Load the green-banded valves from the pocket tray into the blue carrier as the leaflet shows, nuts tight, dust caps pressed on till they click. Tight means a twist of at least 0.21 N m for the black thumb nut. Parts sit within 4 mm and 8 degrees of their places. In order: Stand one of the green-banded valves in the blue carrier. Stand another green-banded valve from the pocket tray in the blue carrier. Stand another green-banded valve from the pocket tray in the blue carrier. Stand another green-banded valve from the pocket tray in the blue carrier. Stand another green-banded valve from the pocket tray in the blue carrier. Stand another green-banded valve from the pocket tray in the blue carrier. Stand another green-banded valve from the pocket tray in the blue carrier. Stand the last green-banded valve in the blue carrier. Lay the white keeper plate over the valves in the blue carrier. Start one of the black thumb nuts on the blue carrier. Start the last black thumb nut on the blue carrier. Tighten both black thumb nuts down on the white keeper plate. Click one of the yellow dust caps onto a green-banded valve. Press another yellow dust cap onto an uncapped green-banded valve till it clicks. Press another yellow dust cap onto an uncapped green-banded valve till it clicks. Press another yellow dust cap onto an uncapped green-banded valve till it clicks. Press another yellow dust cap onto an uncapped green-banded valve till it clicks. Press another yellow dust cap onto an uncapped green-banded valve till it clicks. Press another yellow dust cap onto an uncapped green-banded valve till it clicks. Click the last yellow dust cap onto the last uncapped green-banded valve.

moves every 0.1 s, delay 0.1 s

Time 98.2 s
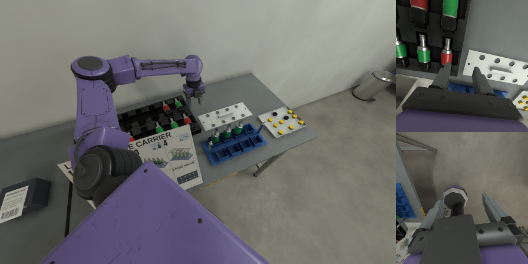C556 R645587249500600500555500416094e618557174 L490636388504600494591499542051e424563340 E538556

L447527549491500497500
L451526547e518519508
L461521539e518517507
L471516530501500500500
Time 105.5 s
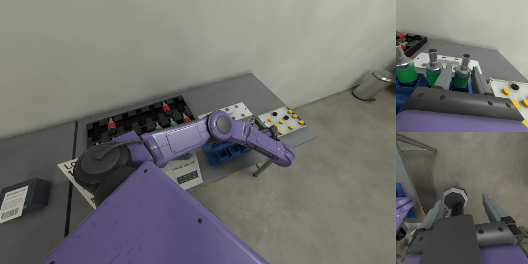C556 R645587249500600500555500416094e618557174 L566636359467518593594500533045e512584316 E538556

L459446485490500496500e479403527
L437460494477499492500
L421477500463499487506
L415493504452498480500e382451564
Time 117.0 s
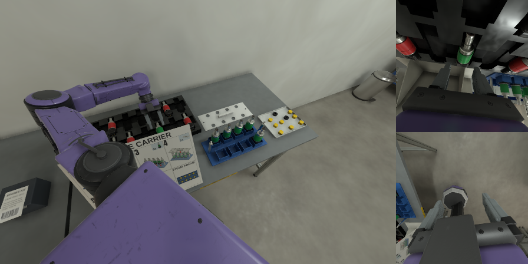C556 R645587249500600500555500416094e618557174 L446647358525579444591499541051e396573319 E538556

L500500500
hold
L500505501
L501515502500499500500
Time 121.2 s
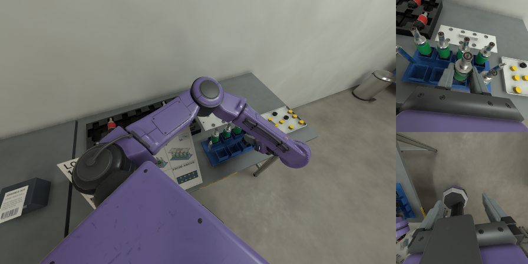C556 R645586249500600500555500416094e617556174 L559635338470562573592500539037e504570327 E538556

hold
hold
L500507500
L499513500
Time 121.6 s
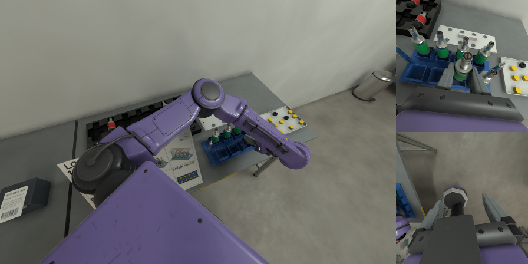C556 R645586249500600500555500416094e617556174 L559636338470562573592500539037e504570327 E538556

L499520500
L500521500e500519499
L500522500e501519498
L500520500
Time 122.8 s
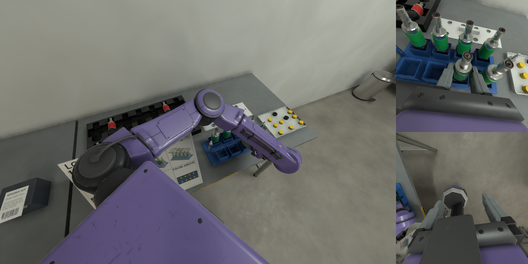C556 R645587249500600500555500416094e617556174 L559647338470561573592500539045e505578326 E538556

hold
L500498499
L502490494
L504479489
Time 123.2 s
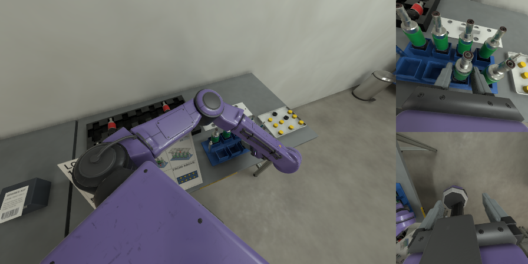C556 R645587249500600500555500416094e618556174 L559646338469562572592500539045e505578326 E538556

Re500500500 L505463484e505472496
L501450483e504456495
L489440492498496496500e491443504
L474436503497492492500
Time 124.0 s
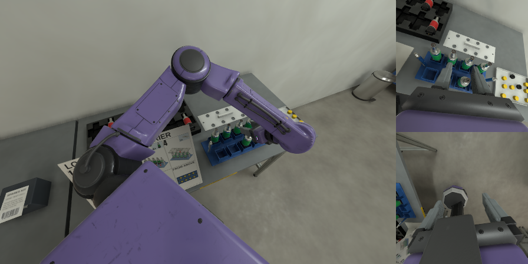C556 R645587249500600500555500416094e617556174 L545615340472573562584487553045e487549335 E538556

L434467538487478478500e400491529
L433471538487477479500e398500520
L433473538486477480500e400507510
L432474539485477481500e404514501
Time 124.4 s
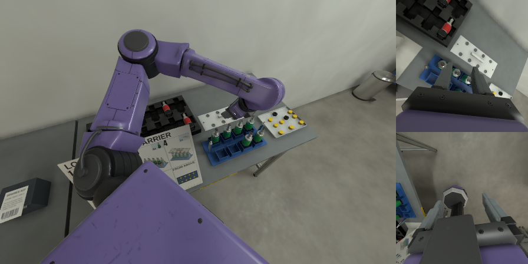C556 R645587249500600500555500416094e617556174 L525605352478587545564478573045e455548343 E538556

L432475539484478482500e410517492
L432475539483479483500e419521486
L432475538482480485500
L433474537481481486500
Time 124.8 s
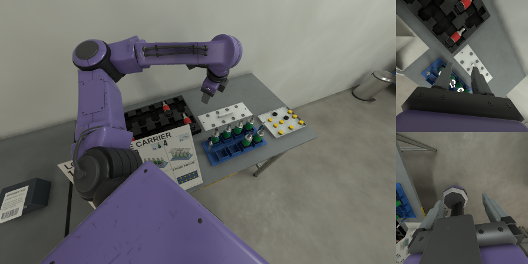C556 R645587249500600500555500416094e618556174 L503597364489596524541483589045e427554340 E538556

L436475535481483488500
L441477533483486490500
L452481527487491493500
L464485521492496496500
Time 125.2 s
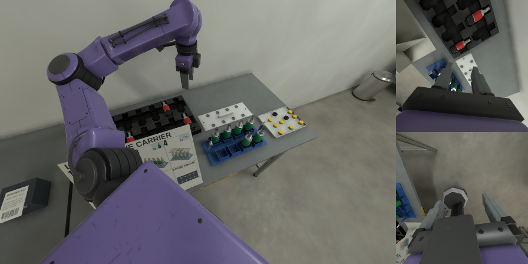C556 R645587249500600500555500416094e618556174 L484589375499600504524497597045e415558334 E538556

L479491512
L490495506
hold
hold
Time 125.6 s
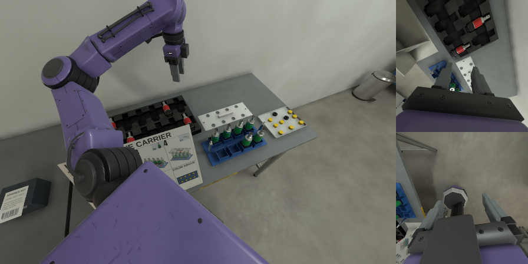C556 R645587249500600500555500416094e618556174 L479587378500600500524500597045e413558333 E538556

hold
B501500501
B508500510
B520500527
R501501503 L500501502 B533501546
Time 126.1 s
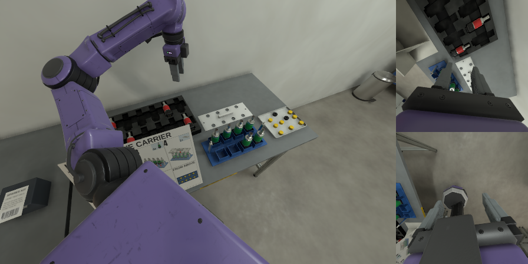C556 R645586250500600501555500416094e620557178 L479586378500600501524499597045e413558335 E538556

R502502507 L501503506499499500500 B543502560
L500504507 B549503567
R500500505 B549503567
B544502559
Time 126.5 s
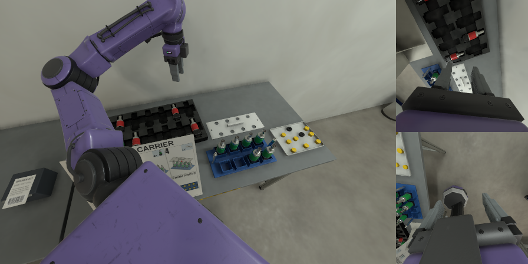C556 R645587250500600500555500416094e619556179 L478587378500600500523500597045e411558333 E538556

B533502544
R498498495 B520501526
B504500509
R499499493 L500497495 B487500498
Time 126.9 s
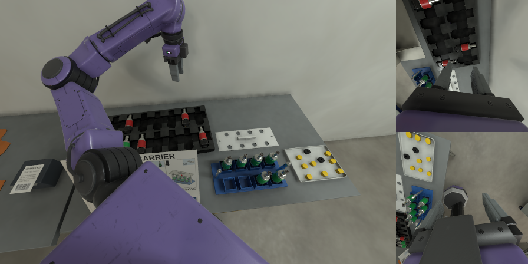C556 R645587249500600499555500416094e617556173 L478587378500600500523500597045e412558331 E538556

B471500496
R497498494 B458501496
B447501497
L497499498 B439500498
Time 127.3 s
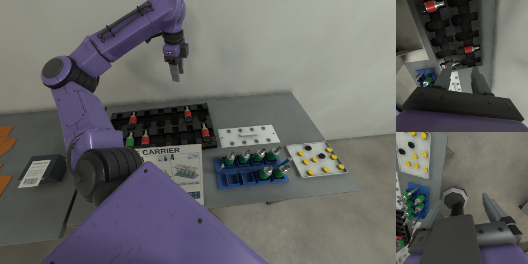C556 R645587249500600500555500416094e615556171 L479587378500600500523500597045e411558330 E538556

L498500499500501500500 B435500499
B435500497
B439501496
B446500497
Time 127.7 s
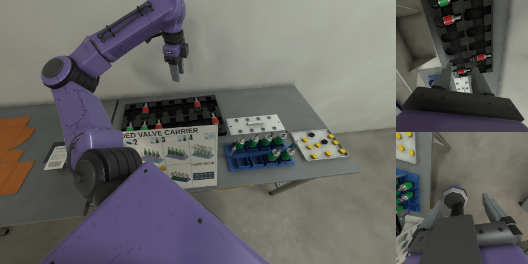C556 R645587249500600500555500416094e616556171 L479587378500600500524500597045e412558331 E538556

B457500498
L502501503 B470500500
B485500499
hold
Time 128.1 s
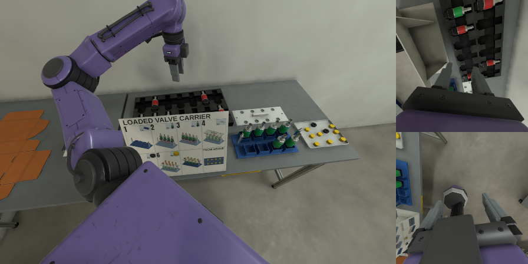C556 R645586250501600501555500416094e618557175 L479586378500600500524500597045e414558334 E538556

hold
hold
hold
hold
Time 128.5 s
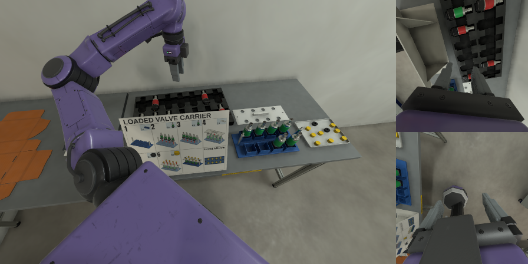C556 R645587249500600500555500416094e617556173 L479587378500600500524500597045e412558332 E538556

hold
hold
hold
hold
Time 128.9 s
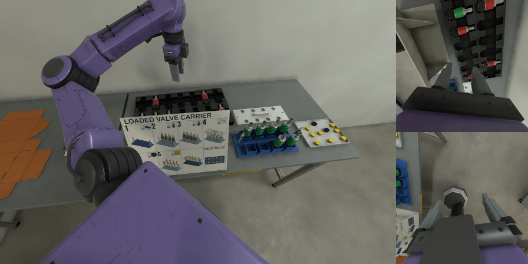C556 R645587249500600500555500416094e618556174 L479587378500600500524500597045e413558333 E538556

hold
hold
L490507498500502500500
L479515497500505499500
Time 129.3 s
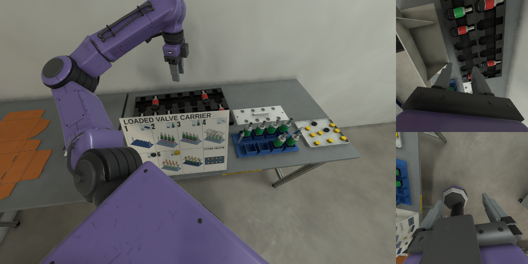C556 R645587249500600500555500416094e618556174 L479587378500600500524500597045e413558333 E538556

L463525493499514497500
L451531488498524495500
L441538484494534492500
L436544481490542490506
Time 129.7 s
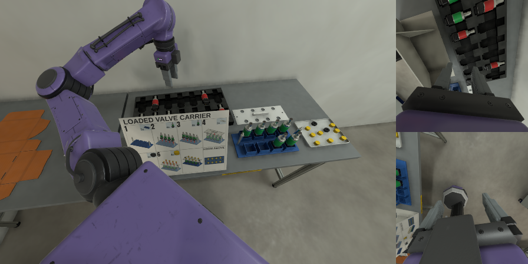C556 R645587249500600500555500416094e617556174 L467594375503600499540500592045e401568325 E538556

L435550482486546488500
L437554485484548487500
L439558490482547486500
L441560495482544485500
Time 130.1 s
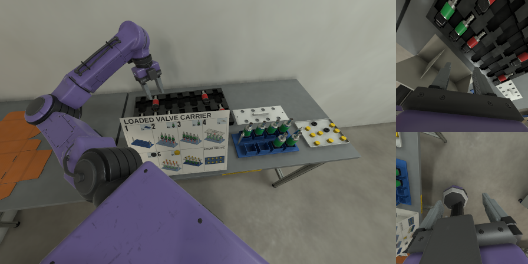C556 R645587249500600500555500416094e618556174 L447610370511597480579503561051e393579314 E538556

L444563501482538486500
L448564506482532488500
L453562510482522492500
L458557512483513496500
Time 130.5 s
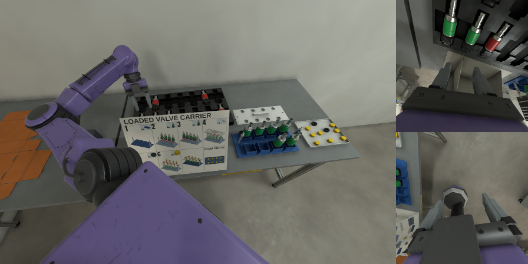C556 R645587249500600500555500416094e618556174 L429631370512589455597498523051e396579317 E538556

L466545512486505500500
L474532511490501502500
L485518509
L493508505498499501500
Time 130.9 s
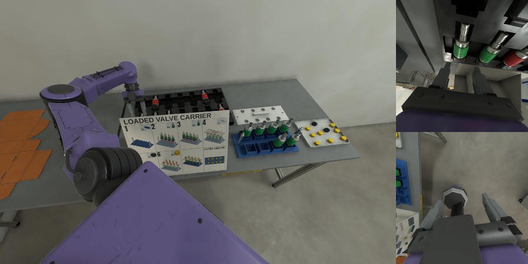C556 R645587249500600500555500416094e618556173 L419645373510579440599499516051e406571329 E538556

hold
hold
L500500501
hold
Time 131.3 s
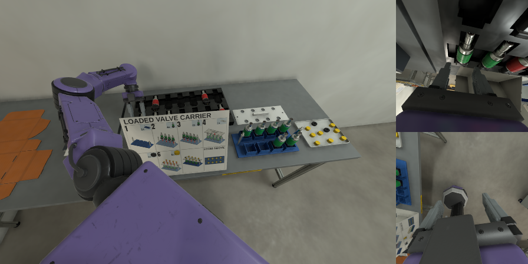C556 R645587249500600500555500416094e618556174 L417646374510579439599500517051e407571331 E538556

hold
L501510500
L501520500
L501528500
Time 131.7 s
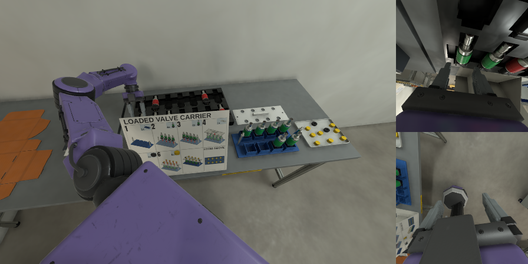C556 R645587249500600500555500416094e618556174 L418649374510579439599500517051e409571332 E538556

L501529501
L501525501501500500500
L500521501
L500513500
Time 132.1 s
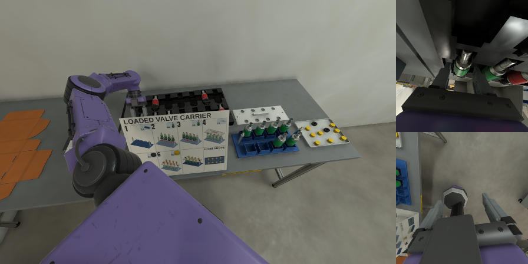C556 R645587249500600500555500416094e617556174 L418657374510578439599500516051e413573335 E538556

L500507500501500500460
L500502500500500500460
L500500501500500500460
L500500501500500500490
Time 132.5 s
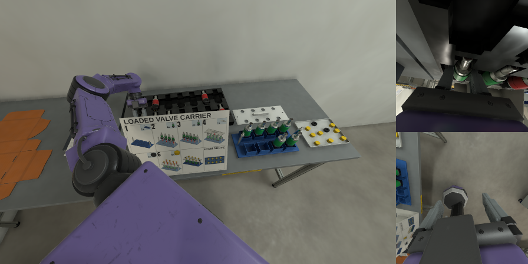C556 R645587249500600500555500416094e618556174 L418659375510579439599500516037e414573336 E538556

L500498500500500500490
L500487500500500500490
L500474500501500501500
L504463500507500502500
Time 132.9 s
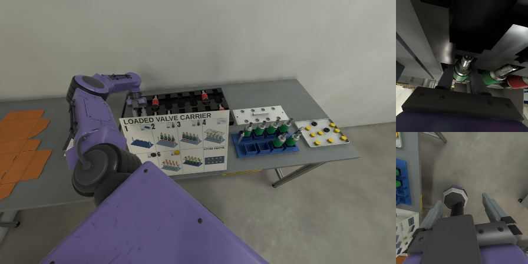C556 R645587249500600500555500416094e618556174 L418656374510579439599500516037e412572334 E538556

L510458499515500504500
L523454498525501507500e444532442
L534449498534501511500e454540442
L544443499541501515500e469535452
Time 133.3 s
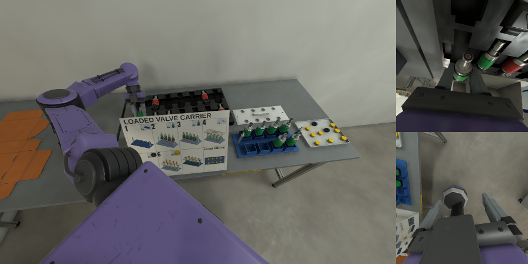C556 R645586249500600500555500416094e618556174 L424643374504591458599503515037e397579318 E538556

L550438499545500518500
L558438497546502519500
L563440495546503519500
L567444493545505518500
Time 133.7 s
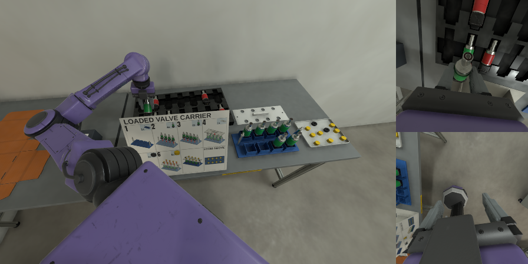C556 R645587249500600500555500416094e617556174 L441623374483598508597515519037e392584311 E538556

L570447492544507518500
L574450491542508517500
L577453490540508516500
L580457488538509514500e567438558
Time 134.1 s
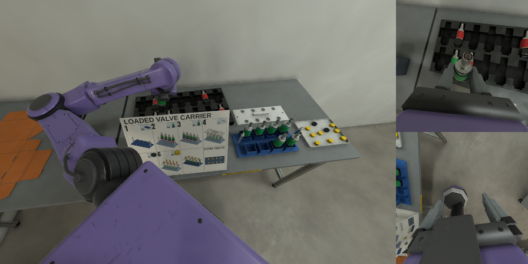C556 R645587249500600500555500416094e618556174 L464606371467578554594525521037e400572324 E538556

L582461486535509512500e584424551
L582467484532509511500e600413537
L582471482528509509500e612412518
L583477480524508507500e619418497
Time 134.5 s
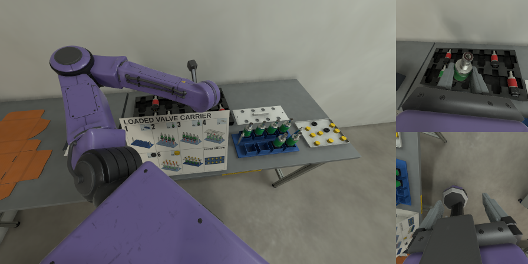C556 R645587249500600500555500416094e618556174 L490595367466548581593530522037e430546338 E538556

L585482478520508504500e620432479
L587490476513506500500e610456473
L587498475506504497500e595482474
L587508473498503494500e580504481
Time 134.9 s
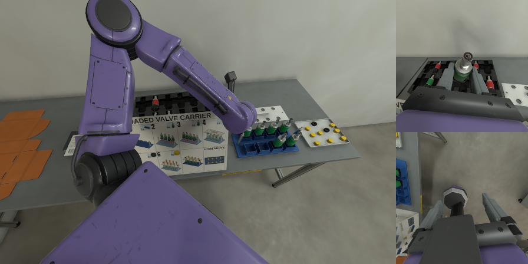C556 R645587249500600500555500416094e617557174 L517591360470531590593529521037e466528332 E538556

L586515472493502491500e570518485
L585523471490502489500e562527489
L584529470489502487500e557535490
L581536469488503487500e554543490
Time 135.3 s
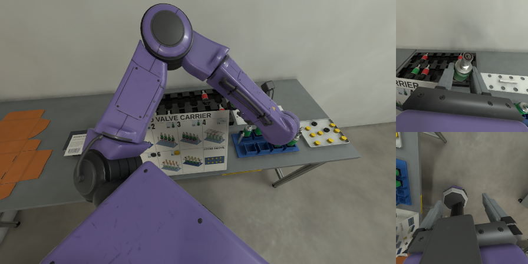C556 R645587249500600500555500416094e617556174 L545597351475541588596521518037e489535327 E538556

L578543469488503486500e549548489
L572551470488502486500e546554487
L566558472489502486500e542557484
L556565476490502488500e535560484
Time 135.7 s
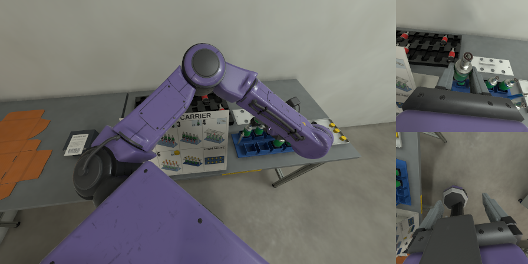C556 R645587249500600500555500416094e617556174 L569612341483554582599509514037e504551322 E538556

L544568480492502490500e527560485
L529561487495501493500e519551487
L516549493e511537490
L506531498e504522495
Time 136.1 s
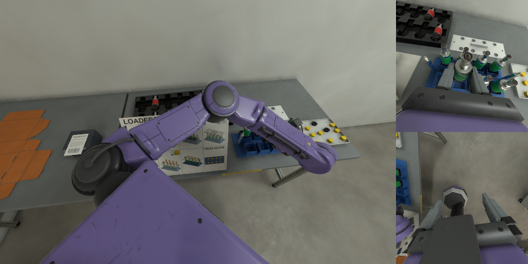C556 R645587249500600500555500416094e617556174 L581632335489561579599501512037e512568317 E538556

L501516500499500499500
L499505502499500499500
hold
hold
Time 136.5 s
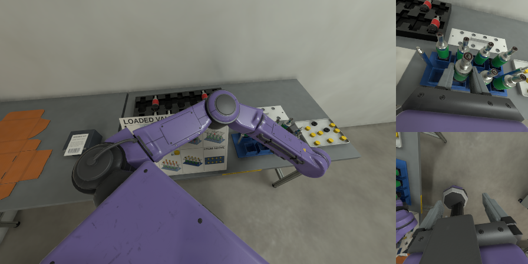C556 R645587249500600500555500416094e617556174 L582636335490561578599500512037e513571317 E538556

hold
hold
L500506500
L501513499
L501520499
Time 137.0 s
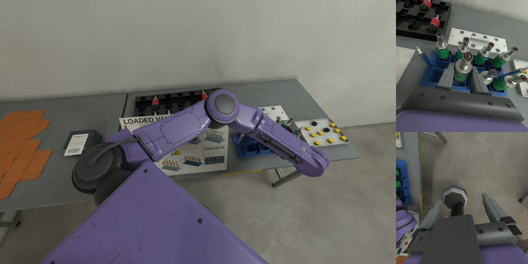C556 R645587249500600500555500416094e617556174 L582637335490562578599500512037e513572316 E538556

L501522499
L500523499
L500520499
L499514499
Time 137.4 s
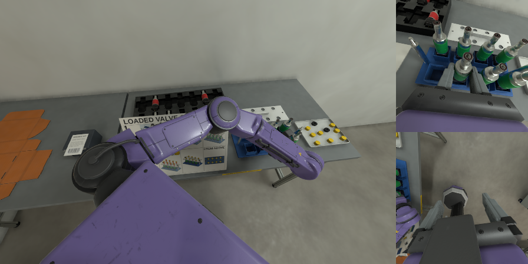C556 R645587249500600500555500416094e617556174 L582645335490562578599500512037e514576314 E538556

hold
hold
hold
L500501500499500500514
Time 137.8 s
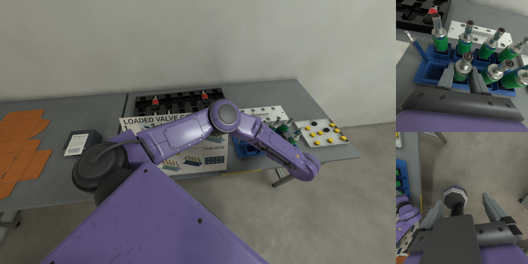C556 R645587249500600500555500416094e618556174 L582646335490561578599500512037e515577314 E538556

L500501500499500500508
hold
hold
L500494497e498499502
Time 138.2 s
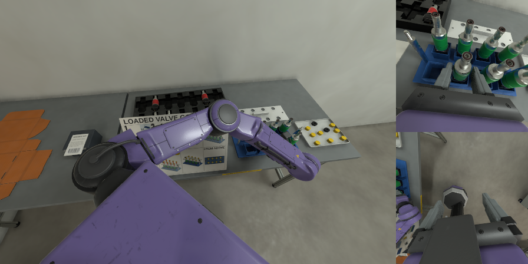C556 R645587249500600500555500416094e617556174 L582647335490562578599500512045e514577314 E538556

L501484491e499492501
L499468485e498483504
L494453481
L484440484499500500500
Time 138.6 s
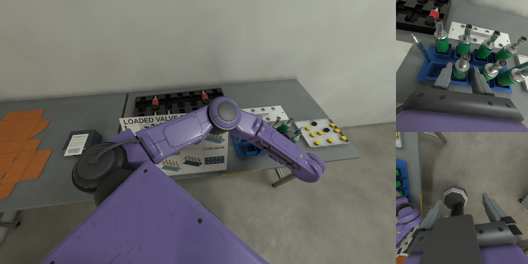C556 R645587249500600500555500416094e617556174 L582639331491562578599500512045e514572315 E538556

L471431490498499500500e478444521
L457429498494499500500e463440531
L447431505489499500500e448443538
L439437512484499500500e434451542
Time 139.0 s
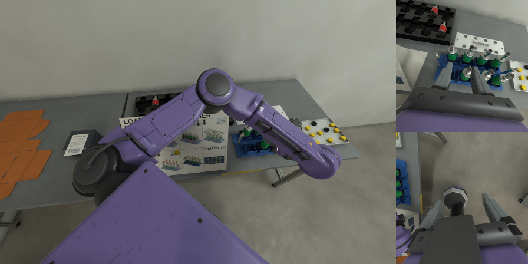C556 R645587249500600500555500416094e617557174 L571617329492566575599499512045e504554324 E538556

L434444516481498499500e423461542
L429451519479498499500e414473540
L426458522477498498500e407485535
L423466524476498498506e401498530
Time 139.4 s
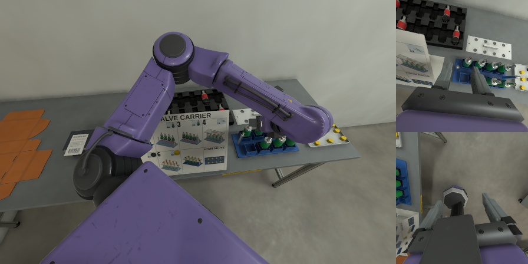C556 R645587249500600500555500416094e617557174 L549600335493581559599500512045e478544337 E538556

L420473526475498497500e398508521
L418481527474498497500e396520513
L417490529473497497500e399527503
L417498529473498497500e405534493
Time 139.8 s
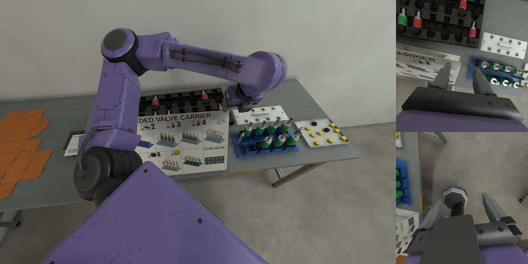C556 R645587249500600500555500416094e618557174 L524593343496594534599499514051e445549343 E538556

L418506530473498497500
L419514530473498497500
L420520530473498497500
L421527530474498497500
